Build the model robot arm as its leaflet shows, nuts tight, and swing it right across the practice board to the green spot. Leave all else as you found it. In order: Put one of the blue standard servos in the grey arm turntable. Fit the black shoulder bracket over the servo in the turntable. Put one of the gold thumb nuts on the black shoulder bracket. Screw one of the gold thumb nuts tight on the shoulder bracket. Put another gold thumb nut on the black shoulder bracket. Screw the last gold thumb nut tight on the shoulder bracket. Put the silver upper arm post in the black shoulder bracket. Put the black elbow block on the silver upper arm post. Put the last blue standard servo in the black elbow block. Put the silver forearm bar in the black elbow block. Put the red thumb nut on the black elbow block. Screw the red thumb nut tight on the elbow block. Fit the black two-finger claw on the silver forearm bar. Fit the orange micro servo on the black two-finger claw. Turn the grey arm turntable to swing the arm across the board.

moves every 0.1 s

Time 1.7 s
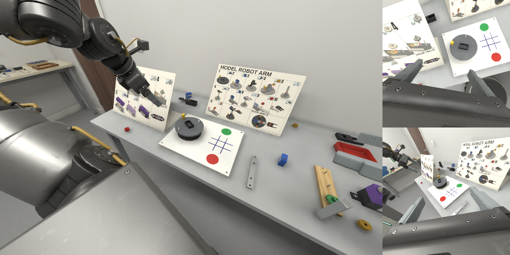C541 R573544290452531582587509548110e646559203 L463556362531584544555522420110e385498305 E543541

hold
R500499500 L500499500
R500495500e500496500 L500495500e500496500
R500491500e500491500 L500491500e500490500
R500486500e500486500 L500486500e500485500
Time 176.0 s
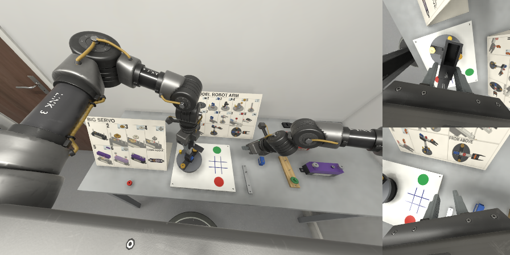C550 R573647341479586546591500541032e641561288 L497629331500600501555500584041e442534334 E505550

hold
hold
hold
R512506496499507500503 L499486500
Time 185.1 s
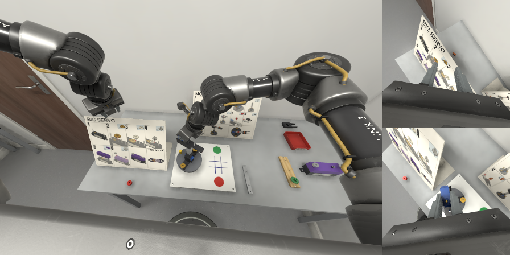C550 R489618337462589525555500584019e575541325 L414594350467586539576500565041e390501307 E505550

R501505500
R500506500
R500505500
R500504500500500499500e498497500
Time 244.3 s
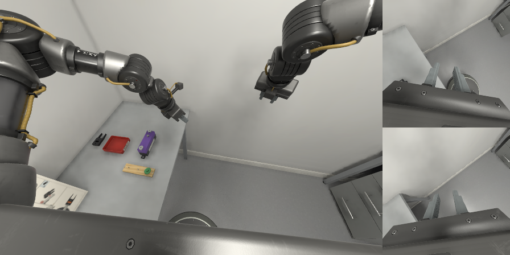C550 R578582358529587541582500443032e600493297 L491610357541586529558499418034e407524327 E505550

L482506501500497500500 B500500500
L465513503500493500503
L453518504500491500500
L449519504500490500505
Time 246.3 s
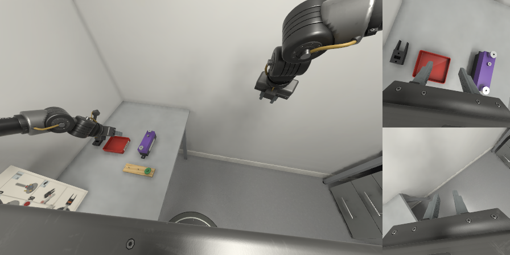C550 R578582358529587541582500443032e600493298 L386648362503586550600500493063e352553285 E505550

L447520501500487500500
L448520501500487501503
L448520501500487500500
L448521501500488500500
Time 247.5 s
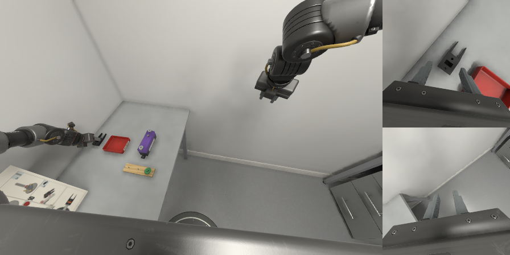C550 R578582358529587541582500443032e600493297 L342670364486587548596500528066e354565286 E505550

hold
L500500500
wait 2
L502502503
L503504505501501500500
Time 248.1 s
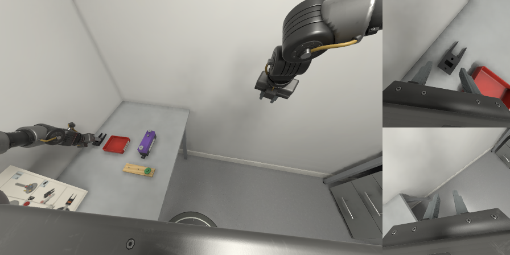C550 R578582358529587541582500443032e600493297 L342671364486587548596500528066e354565287 E505550

L503504506
L502504505
L501507505
L500510503
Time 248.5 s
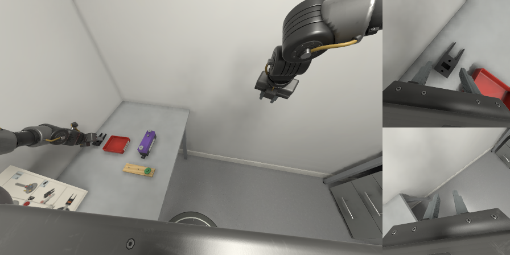C550 R578582358529587541582500443032e600493297 L343673366486586549596500527066e356568289 E505550

L500510502
L500510502
L500508502
L499506502
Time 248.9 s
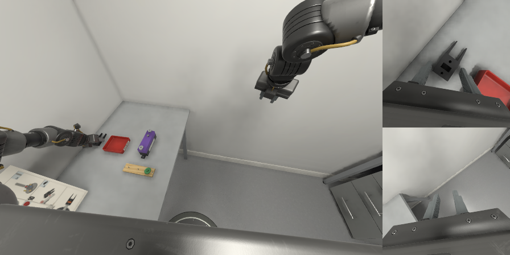C550 R578582358529587541582500443032e600493297 L343677367486586549596500527066e358571291 E505550

L499504501
L500503501
hold
hold
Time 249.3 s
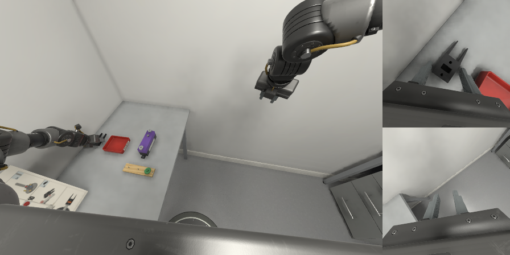C550 R578582358529587541582500443032e600493297 L343679368486586549596500527066e359572292 E505550

L500500500500500500460
L500500500500500500460
L500500500500500500460
L500500499500500500460
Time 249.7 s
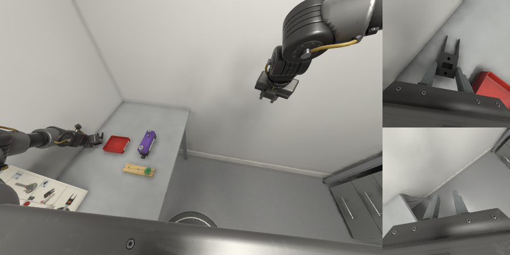C550 R578582358529587541582500443032e600493297 L343679368486586549596500527043e359572292 E505550

L500500499500500500490
L500500499499500500490
L500500500499500500490
hold
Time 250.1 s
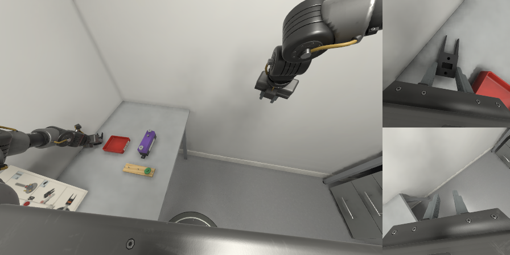C550 R578582358529587541582500443032e600493297 L343679368486586548596500527043e359572292 E505550

hold
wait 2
L500487500
L501473499
L510462498500501500500
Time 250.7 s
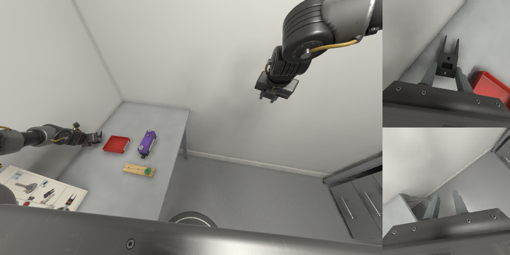C550 R578582358529587541582500443032e600493297 L343674368486587548596500527043e357568290 E505550

L521459495500503500500
L530459493500504500500
L535461492500505500500
L537463491500506500500
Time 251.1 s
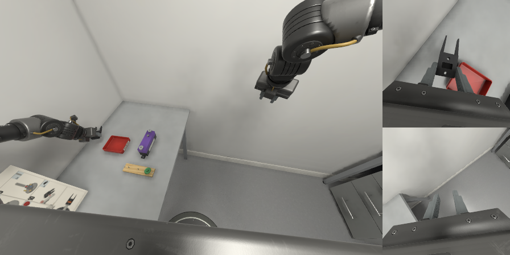C550 R578582358529587541582500443032e600493298 L354657365488586549597500522043e351558283 E505550

L537462490500506500500
L537462489500506500500
L537461490500507500500
L535462491499506499500e498487496
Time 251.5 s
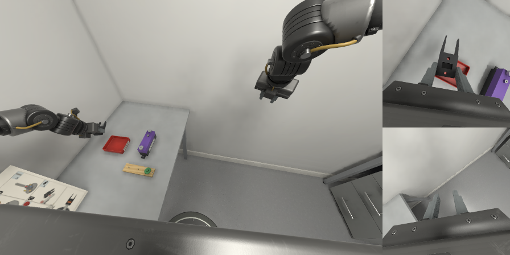C550 R578582358529587541582500443032e600493297 L368643361492586550599501515043e348553276 E505550

L533464492499505499500e500487499
L528470493500504500500e500488502
L522477494e501492503
L512487497
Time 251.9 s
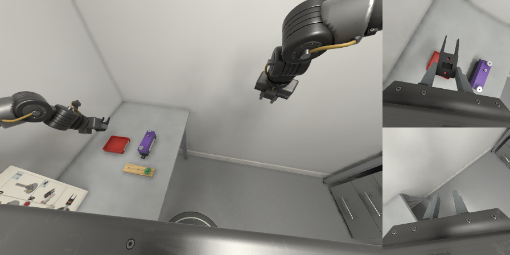C550 R578582358529587541582500443032e600493297 L381628358496586551600500508043e348549276 E505550

hold
hold
hold
hold
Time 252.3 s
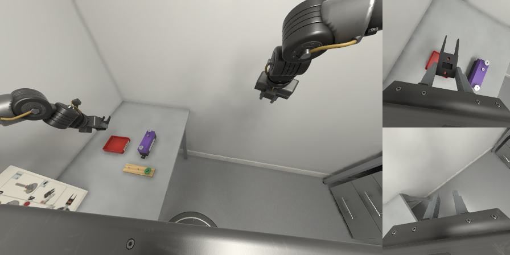C550 R578582358529587541582500443032e600493297 L382627358496586550600500508043e348548276 E505550

B496500500
B489500501
B481500502
B472500503
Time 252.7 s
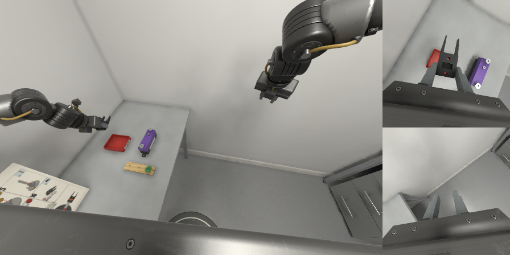C550 R578582358529587541582500443032e600493296 L382627357496586550600500508043e348548275 E505550

B464500504
B458500504
B452500505
B445500506
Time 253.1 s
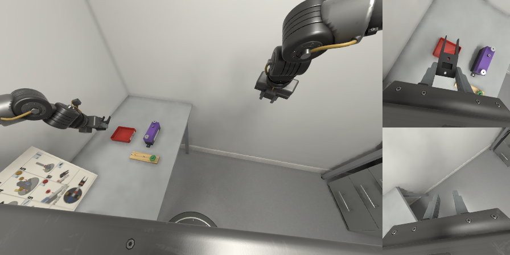C550 R578582358529587541582500443032e600493295 L382627358496586550600500508043e348548273 E505550

B440500507
B436500508
B433499509
B430499509
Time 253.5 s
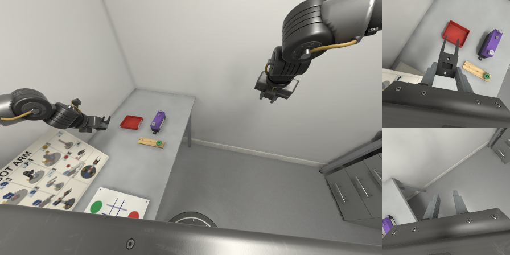C550 R578582358529587541582500443032e600493298 L382627358496586550600500508043e348548277 E505550

B427499508
L501499499 B427500507
B427500508
B428499508
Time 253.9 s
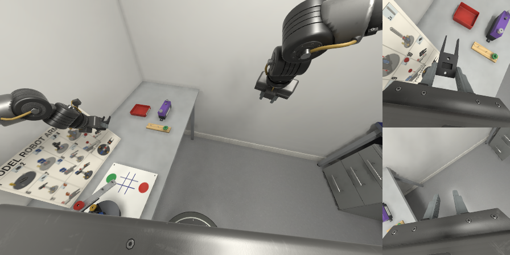C550 R578582358529587541582500443032e600493297 L382627358496586550600500508043e348548276 E505550

B430499509
B433499507
B437500506
B441500506
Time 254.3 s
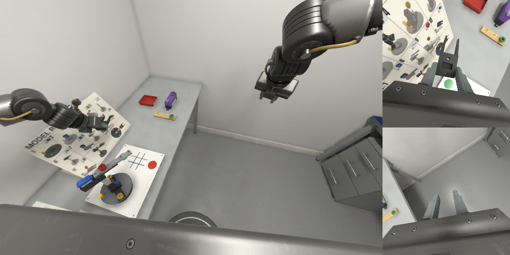C550 R578582358529586541582500443032e601493298 L382627358496586551600500508043e349548277 E505550

B447500506
B454500507
B460500505
B468500504
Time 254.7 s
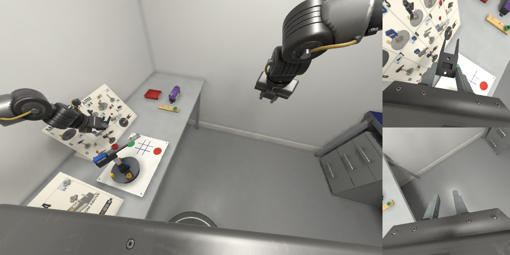C550 R578582358529586541582500443032e600493296 L382627358496586551600500508043e348548275 E505550

B475500503
B482500503
B491500501
B498500504
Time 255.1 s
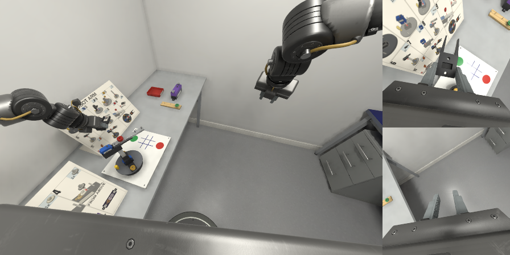C550 R578582358529586541582500443032e600493298 L382627358496586551600500508043e348548277 E505550

B501500515
B501500530
R498500500 L498500499 B500500544
R496498498 B500500555
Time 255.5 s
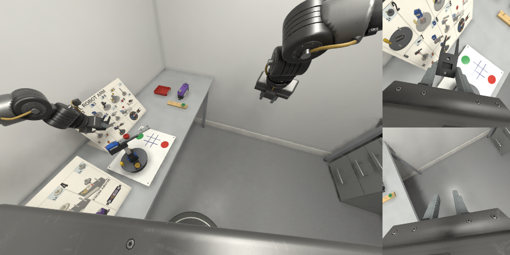C550 R578582358528587541582500443032e600493297 L382627357496586550600501508043e348548276 E505550

L497499497 B500500565
B500500572
R500500501 L500500500 B500500574
B500500574
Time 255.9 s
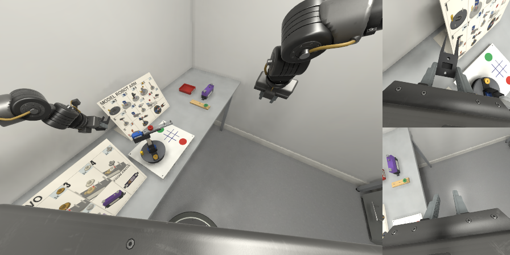C550 R577582358529587541582500443032e600493298 L382627357496586550600500508043e348548276 E505550

B500500572
B500500564
B500500556
B500500546
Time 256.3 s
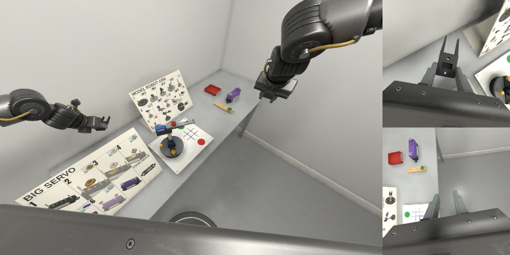C550 R577582359529587541582500443032e600493298 L382627357496586550600500508043e349548276 E505550

R503501500 L502500501 B500500531
B500500516
R503501499 L503499502
hold
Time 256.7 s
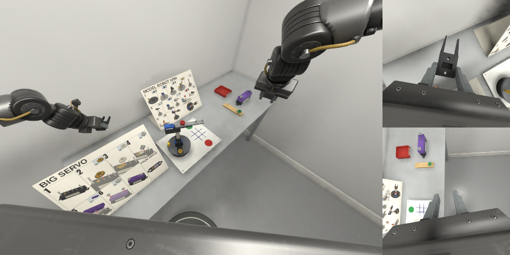C550 R578582358529587541582500443032e600493298 L382627358496586550600500508043e349548276 E505550

hold
hold
hold
L518494503500505500500
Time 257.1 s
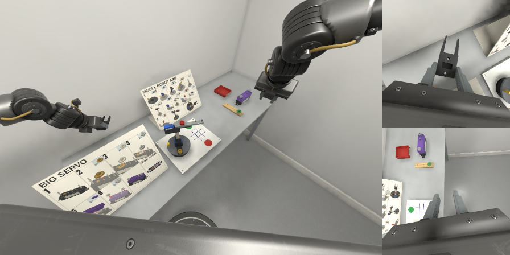C550 R578582358529587541582500443032e600493297 L382627358496586550600500508043e348548277 E505550

L538488506501510500500
L550484510501513501500
L554484511501515501500
L557484512501518500500e518488530
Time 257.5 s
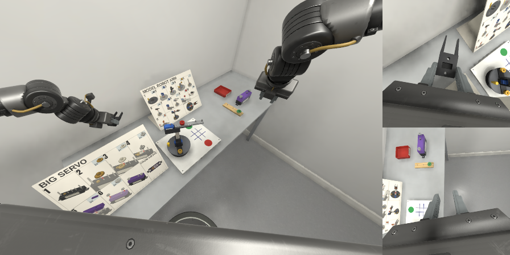C550 R578582358529587541582500443032e600493298 L398622361503586552600501493043e353546287 E505550

L555485511502519500500
L555485510502519499500
L556487509501519499500
L556488507500519500500
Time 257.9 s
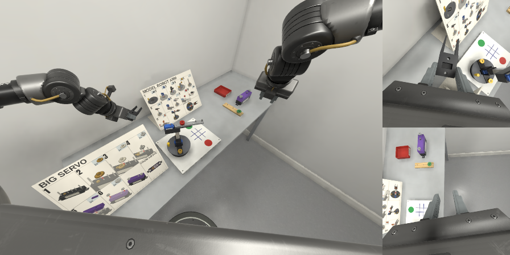C550 R578582358529586541582500443032e600493298 L424615366519584550593501463043e362542299 E505550

L557489506500519500500e527489529
L556490504500519500500
L555491502500519500500
L556491500499519500500
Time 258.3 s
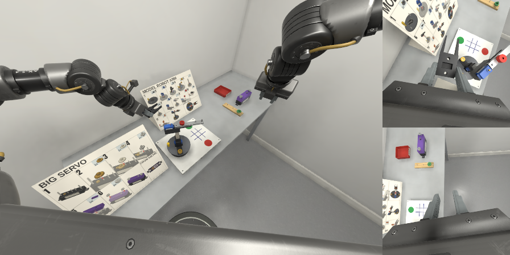C550 R578582358529587541582500443032e600493297 L448611368531585543579502439043e373538311 E505550

L556492498499519500500
L557494497499519500500e536492524
L557495496498519500500
L558495494498519501500
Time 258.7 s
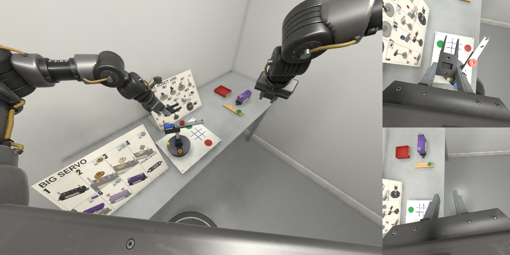C550 R578582358529587541582500443032e600493297 L469609368540586532562501421043e389535322 E505550

L557496492498518501500
L556498491498517501500
L555500490497517500500
L551503490497516501500e546497513
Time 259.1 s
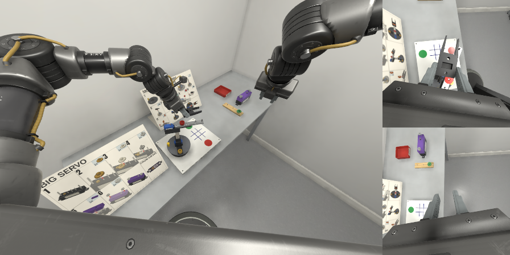C550 R578582358529587541582500443032e600493297 L496608364546587516536498407043e408534330 E505550

L544505491498513501500
L527509494499508500500
L511513497
L500511500
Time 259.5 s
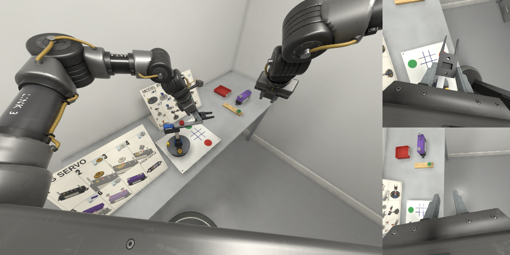C550 R578582358529587541582500443032e599493297 L508611362546588508523496403043e420535333 E505550

L498506500500500500500
L499503500
L501503499
hold
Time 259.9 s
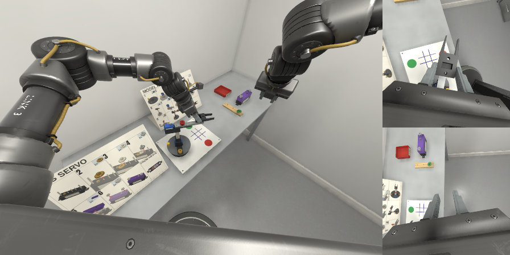C550 R578582358529587541582500443032e600493297 L509614362547588507523496403043e421537333 E505550

L500500500
hold
hold
hold
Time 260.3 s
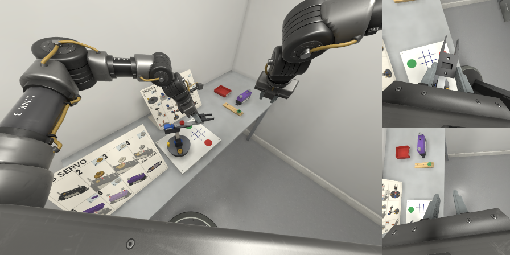C550 R578582358529587541582500443032e600493297 L509614362547588508523496403043e421537333 E505550

hold
L500500500
L499500501501500500500
L498501501
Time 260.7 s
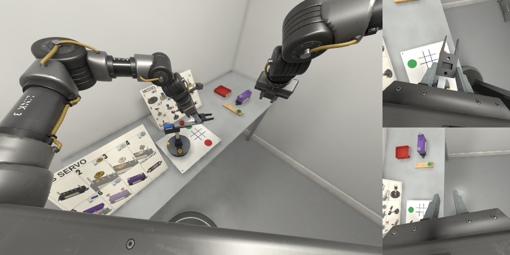C550 R578582358529587541582500443032e600493297 L508614362546588508523496403043e420537333 E505550

L499502500
L499504500
L500504500
L500504500
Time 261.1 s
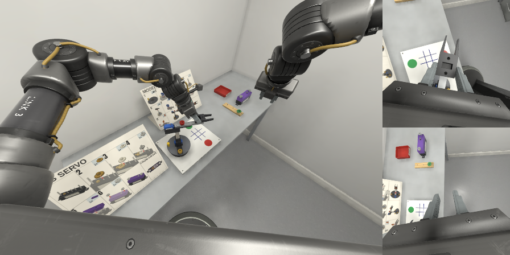C550 R578582358529587541582500443032e600493297 L508616362547588508523497403043e420538334 E505550

L500503500
L500504499
L499505499
L500505500
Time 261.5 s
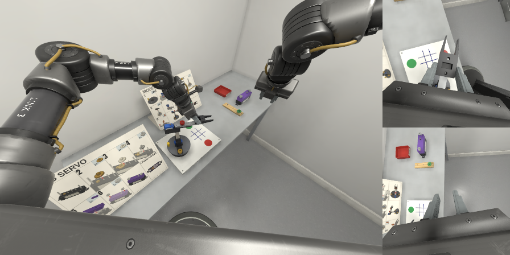C550 R578582358529587541582500443032e600493297 L508618362546588508523497403043e420539334 E505550

L500505500
L500504500
hold
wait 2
L500500500500500500513
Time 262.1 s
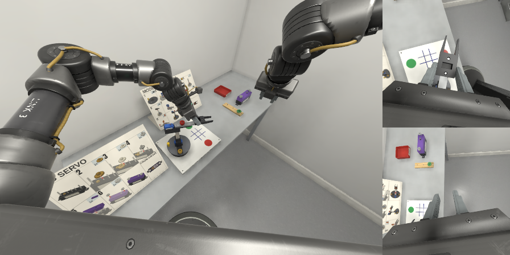C550 R578582358529587541582500443032e600493297 L508619362547588508523497403043e420540334 E505550

hold
hold
hold
hold
hold
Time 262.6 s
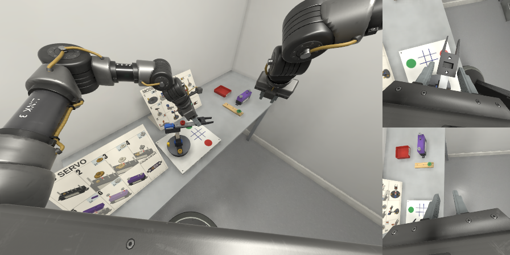C550 R578582358529587541582500443032e600493297 L508619362546588508523497403056e421540334 E505550

L495486501501499500500
L488473504501498500500
L472471510503496500497
L457479514504494499495
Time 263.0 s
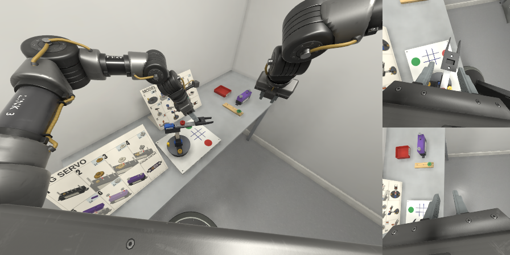C550 R578582358529587541582500443032e600493297 L504612363546588510525498403056e415535332 E505550

L447487515504492499500
L444492514503491500500
L443496512503491500500e457495481
L445498509503491501496e459497480
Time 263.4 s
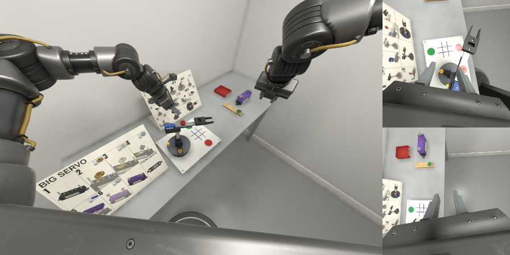C550 R578582358529587541582500443032e601493297 L480607370545587522538504408051e396533325 E505550

L445500507502491501500e461501479
L444503504502491501497
L443506502501490502500
L443508499501490502500
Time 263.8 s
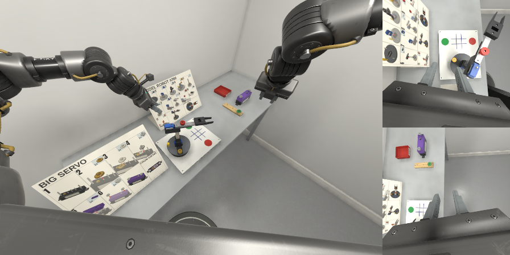C550 R578582358529587541582500443032e600493298 L458608372541586530549507413044e379534315 E505550

L445510496500490502500
L444512493499490502496
L446514490498490502500e471507472
L447517487498489502497e474507472
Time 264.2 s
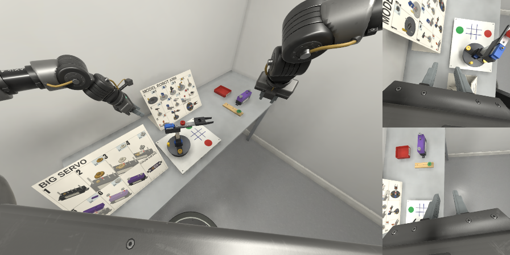C550 R578582358529587541582500443032e600493298 L432613369533588535562508422040e366538303 E505550

L449519484497489502500e476508472
L450522481496490502500
L453524478496491502500
L455527475495490501497
